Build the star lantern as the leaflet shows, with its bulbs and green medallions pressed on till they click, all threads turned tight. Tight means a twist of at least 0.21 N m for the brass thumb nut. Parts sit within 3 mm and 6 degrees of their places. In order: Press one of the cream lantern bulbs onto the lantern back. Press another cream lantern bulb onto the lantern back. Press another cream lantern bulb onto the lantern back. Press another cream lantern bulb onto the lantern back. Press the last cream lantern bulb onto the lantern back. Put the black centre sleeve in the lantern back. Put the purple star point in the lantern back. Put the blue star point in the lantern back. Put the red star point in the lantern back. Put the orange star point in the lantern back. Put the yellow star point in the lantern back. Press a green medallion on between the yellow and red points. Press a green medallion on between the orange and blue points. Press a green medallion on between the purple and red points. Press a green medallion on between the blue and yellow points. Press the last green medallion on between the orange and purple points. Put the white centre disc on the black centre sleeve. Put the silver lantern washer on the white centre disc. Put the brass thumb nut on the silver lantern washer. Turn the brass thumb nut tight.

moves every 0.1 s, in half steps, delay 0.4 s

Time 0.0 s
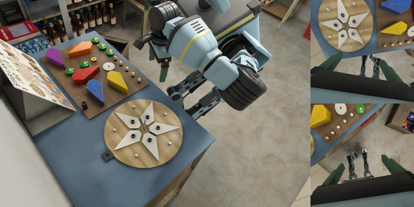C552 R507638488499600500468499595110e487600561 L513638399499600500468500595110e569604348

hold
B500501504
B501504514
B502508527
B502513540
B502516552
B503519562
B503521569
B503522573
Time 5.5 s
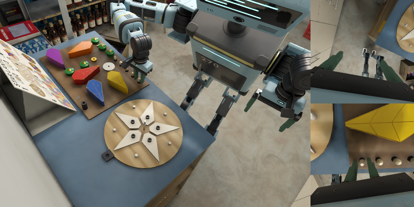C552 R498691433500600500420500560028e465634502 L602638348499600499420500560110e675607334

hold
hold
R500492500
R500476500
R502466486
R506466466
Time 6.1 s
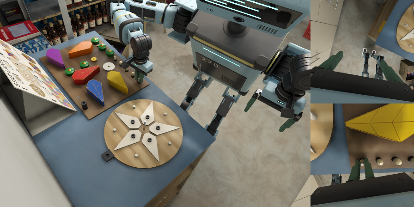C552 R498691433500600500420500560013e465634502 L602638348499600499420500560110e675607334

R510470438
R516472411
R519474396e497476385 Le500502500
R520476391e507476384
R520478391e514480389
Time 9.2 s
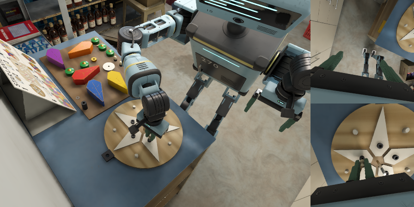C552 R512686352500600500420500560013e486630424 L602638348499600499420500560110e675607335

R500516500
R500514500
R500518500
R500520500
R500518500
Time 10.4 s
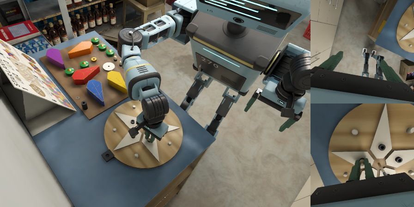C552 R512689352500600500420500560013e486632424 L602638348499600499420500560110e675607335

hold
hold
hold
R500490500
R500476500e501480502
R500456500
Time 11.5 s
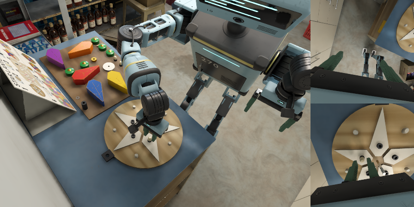C552 R512683352500600500420501560027e486629425 L602638348499600499420500560110e675607335

R470498611
R468504621
R470508625e446502611
R470510625e456502613
R468510625
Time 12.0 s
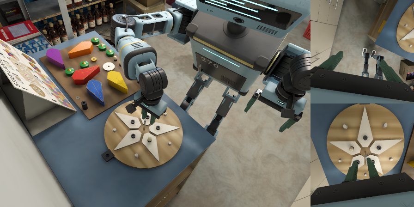C552 R509673367500600499420500560027e479623435 L602638348499600499420500560110e675607334

R468508625
R469508627
R469510627
R468510625
R469510623
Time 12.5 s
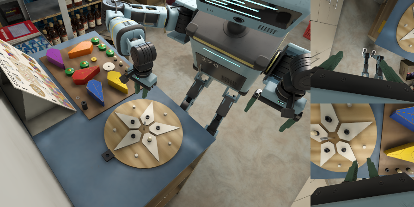C552 R500675400500600499420501560027e465625465 L602638348499600499420500560110e675607335

R474512609
R479518587
R487522552
R493524523
R497520504503500501500
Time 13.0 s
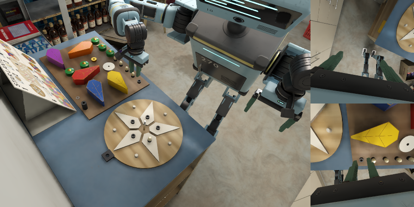C552 R492677433500600499420501560027e465630501 L602638348499600499420500560110e675607335

R500514500
hold
R500502500
hold
hold
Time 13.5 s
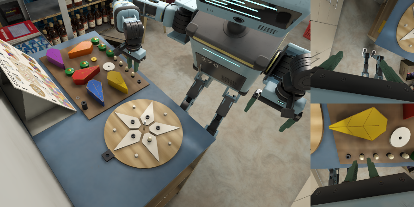C552 R490682442500600500420500560027e469634516 L602638348499600499420500560110e675607335

R499516498
R499530498
R499538498
R500534500
R500522500
R500510500
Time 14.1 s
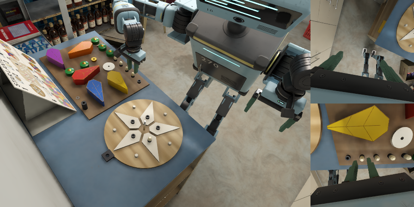C552 R490685442500600500420500560027e469634516 L602638348499600499420500560110e675607335

hold
hold
hold
R500498500500500500472
hold
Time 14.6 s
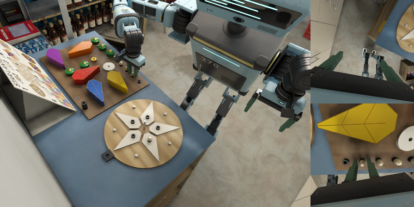C552 R490691442500600500420500560027e469636516 L602638348499600499420500560110e675607335

hold
hold
R500492500
R500478500
R506468489
R512470470e484484461
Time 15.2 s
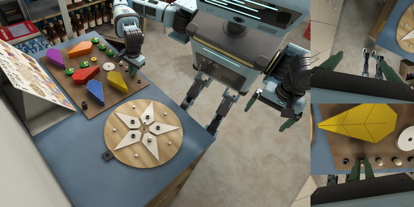C552 R490691442500600500420500560013e469636516 L602638348499600499420500560110e675607334

R522478443e473478429
R532486418
R539490404
R543492398
R543494398e495482376
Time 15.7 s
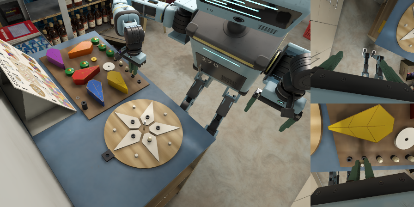C552 R491685439500600500420500560013e468634512 L602638348499600499420500560110e675607335

R543494398
R541492399
R541494399
R541494399
R542494401e534490402
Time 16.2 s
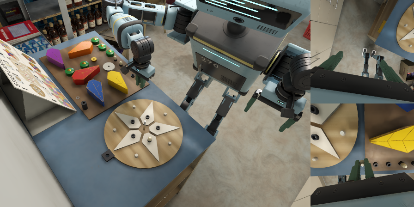C552 R501683414500600501420500560013e463629481 L602638348499600499420500560110e675607335

R542492401e542486405
R541492399
R535500410
R528508432
R517516457
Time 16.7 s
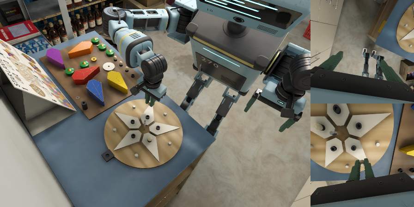C552 R512681387500600501420500560013e469627451 L602638348500600499420500560110e675607334

R505520482
R498520496
R498514501
hold
hold
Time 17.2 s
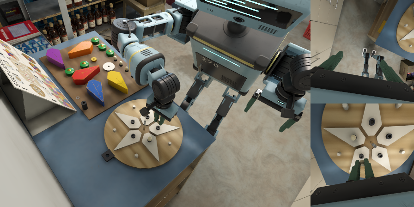C552 R521681367500600501420500560013e480627432 L602638348499600499420500560110e675607334

hold
R499504503
R499510503497500499500
R499514503
R498514501
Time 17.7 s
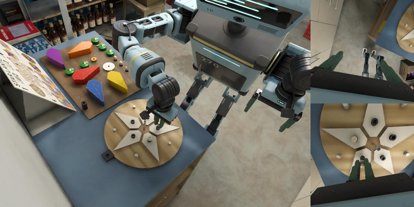C552 R521684366500600500420500560013e480628432 L602638348499600499420500560110e675607335

R500514500
R500514500
R500514500
R500516500
R500516500
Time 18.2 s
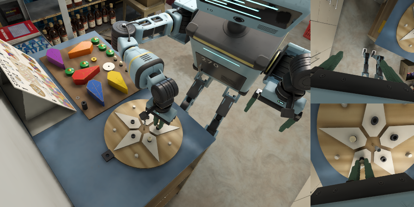C552 R521687367501600499420501560013e479630432 L602638348499600499420500560110e675607335

R500518500
hold
hold
R498514501
R498508501
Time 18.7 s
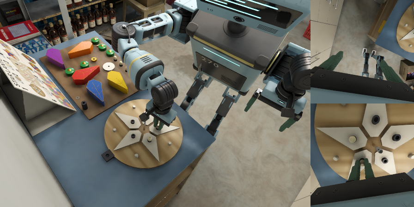C552 R521689367500600498420501560013e479631432 L602638348499600499420500560110e675607335

R498506501
R498502501
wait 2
R500502500501500502514
hold
R500500500
hold
R500490500
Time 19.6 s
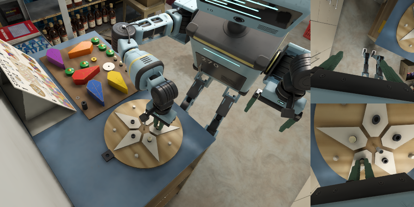C552 R521689367501600499420501560014e479631432 L602638348499600499420500560110e675607335

R500476500
R496464506
R491456519
R480460542499502498500
R468474573500504500500e459480568
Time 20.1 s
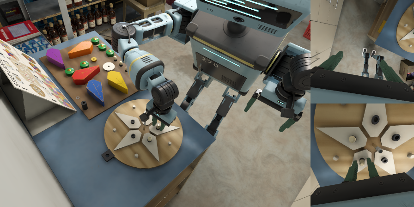C552 R521688367500600499420500560027e480631432 L602638348499600499420500560110e675607335

R458486593502506499500
R454492599502506499500
R453498602502506499500
R453498602500506500500
R453498602502506499500e472502610
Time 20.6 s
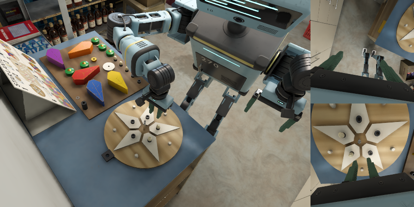C552 R515679378500600499421501562027e474626441 L602638348499600499420500560110e675607334

R453498602502506499500e482504617
R453498602502506499500e491506621
R454498604503506501500
R454498604503506501500
R453498602502506499500
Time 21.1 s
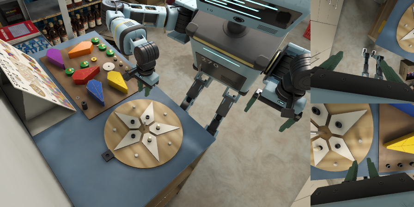C552 R503678405500600499425501566027e464627469 L602638348499600499420500560110e675607335

R453498602502506499500
R453500602500506500500
R459504592501506502500
R468510573
R479516545502502499500
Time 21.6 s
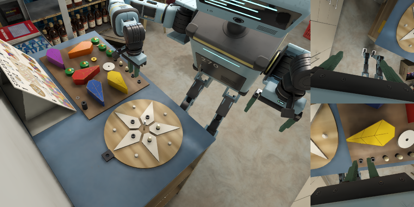C552 R490678433500600500429501570027e465630502 L602638348499600499420500560110e675607335

R489522519
R497520504
R500512500
R500506500
hold
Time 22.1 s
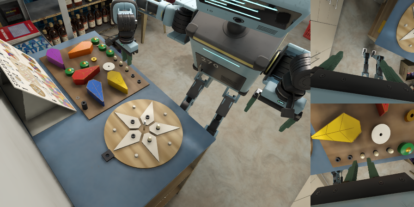C552 R482680451500600500431501573027e475635527 L602638348499600499420500560110e675607335

hold
hold
R501514497
R500528496
R501536497
R500534500501500502500
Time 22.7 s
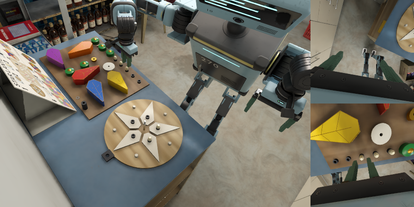C552 R481683451500600500431500573027e476635528 L602638348499600499420500560110e675607335

R500520500
R500508500
hold
hold
hold
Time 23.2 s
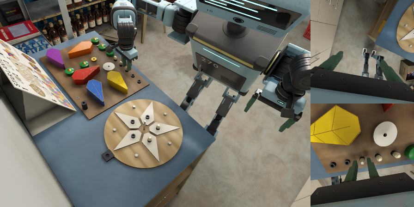C552 R482689451500600500431500573027e475636527 L602638348499600499420500560110e675607335

R500500500500500500472
hold
hold
hold
R500492500
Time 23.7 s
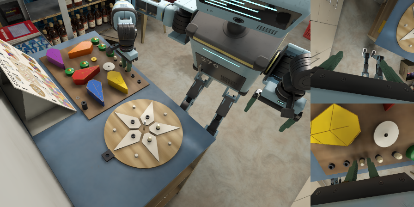C552 R482690451500600500431500573026e475636527 L602638348499600499420500560110e675607335

R502476499
R501460497
R502446495
R504448476
R507460448
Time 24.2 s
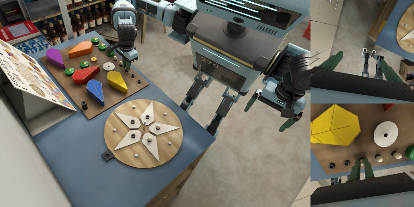C552 R482689451500600500431500573013e475636527 L602638348499600499420500560110e675607335

R510476418e459476413 Le500500500
R516490393
R518498379
R518504374
R517504372497500499500
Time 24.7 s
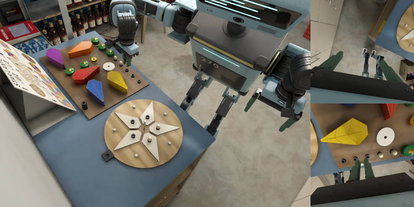C552 R483677443500600500431499573013e471634521 L602638348499600499420500560110e675607335

R518504374e498484377
R518504374
R518504374
R518506374
R516504375
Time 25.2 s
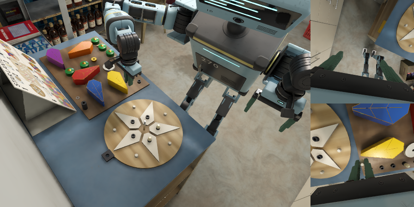C552 R487677411500600501431500573013e463629487 L602638348500600499420500560110e675607335

R516504375
R515504378
R513510392
R510516418
R505520449
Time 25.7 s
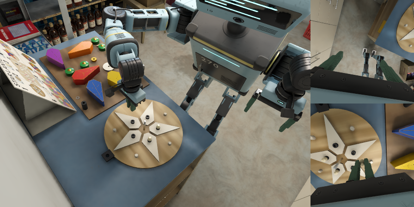C552 R493678377500600501431500573013e468627453 L602638348500600499420500560110e675607335

R501522478
R498522496
R498514501
R498506501
hold
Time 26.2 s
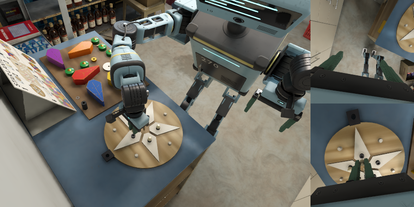C552 R496681355500600500431500573013e481629431 L602638348499600499420500560110e675607335

hold
hold
R500506500498500501500
R500512500
R498516501
R498514501
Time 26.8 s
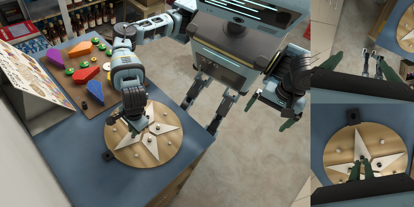C552 R496684355500600500431500573013e481630431 L602638348499600499420500560110e675607335

R500514500
R500514500e501498497
R500516500
R499514498
R500518500
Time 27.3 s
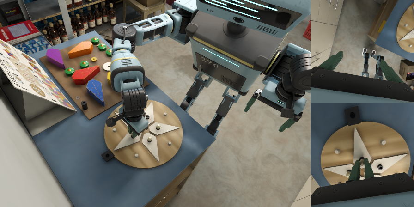C552 R496687355500600499431501573013e480632431 L602638348499600499420500560110e675607335

R500520500
R498522501
hold
R497516499
R497510499
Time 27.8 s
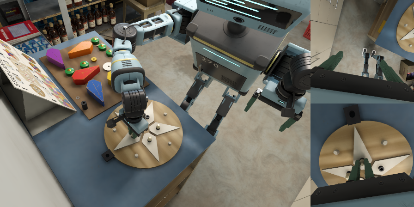C552 R496689355500600499431501573013e480632431 L602638348499600499420500560110e675607335

R498508501
R498504501
hold
hold
R497504499501500502515
hold
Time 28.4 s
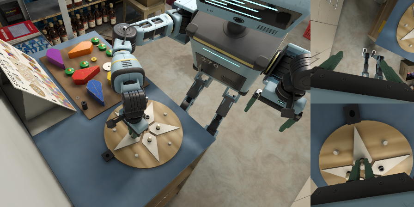C552 R496689355500600499431501573013e480632431 L602638348499600499420500560110e675607334

hold
hold
R503490501
R503476501
R499462507
R494456520499502498500
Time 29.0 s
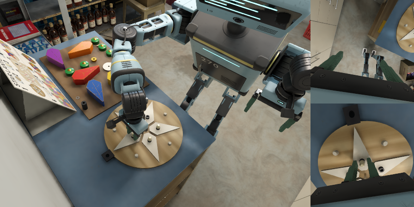C552 R495690355499600500431500573028e481632431 L602638348499600499420500560110e675607335

R489460547
R483474581502504499500
R478486608502506499500
R474494623500506500500
R473498630500506500500
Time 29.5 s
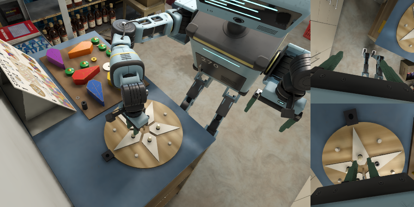C552 R495681358500600499432501573028e479629433 L602638348499600499420500560110e675607335

R474498632502506499500e465498623
R473498630502506499500
R473498630502506499500
R474498632502506499500
R474498632502506499500
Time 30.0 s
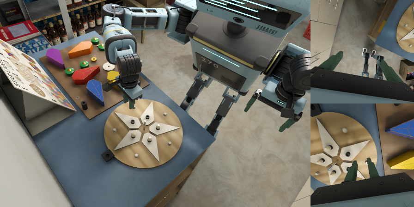C552 R488678389499600499435501576028e466627459 L602638348499600499420500560110e675607335

R474498632502506499500
R474498632502508499500
R473500630502506499500
R473500630502506499500
R477504615502506499500
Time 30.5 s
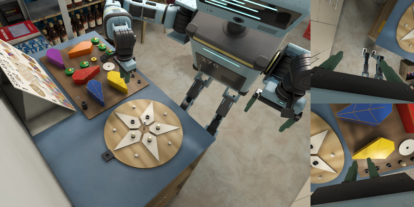C552 R481678423499600499440501580028e463630495 L602638348499600499420500560110e675607335

R483510590
R489518556502502499500
R494522525
R498520505
R499512498
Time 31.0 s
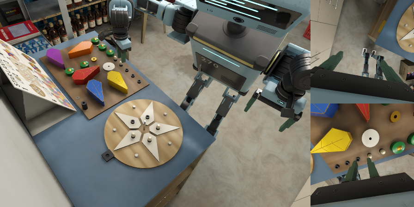C552 R475678455500600499445501583028e477635530 L602638348499600499420500560110e675607334

R499506498
hold
hold
R500500500
hold
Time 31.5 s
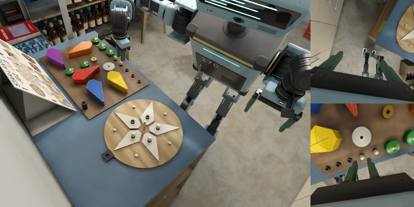C552 R474682460500600500445500583028e482636537 L602638348499600499420500560110e675607335

R500508500
R500522500e500508500 Le500500500
R499534498
R497536499
R500530500
R500514500
R500504500
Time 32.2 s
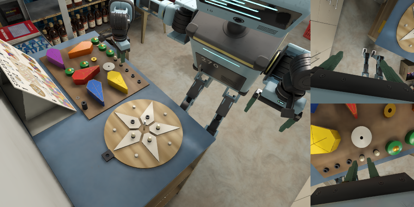C552 R473685460500600500445500584028e482637537 L602638348499600499420500560110e675607335

hold
hold
R500500500500500500472
hold
hold
hold
